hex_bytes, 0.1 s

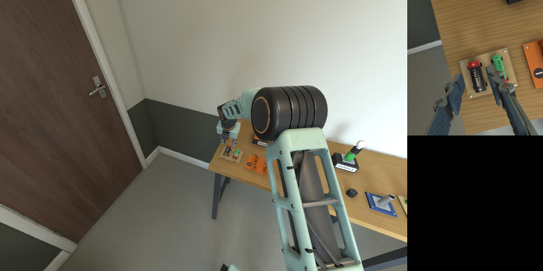R 137 603 614, 15 93 33, 90 0 -43, 41. Base. Camera 699, 0 67 74, 100 0 0

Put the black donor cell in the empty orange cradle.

7C28028A87FB80D7CAB4D800800800
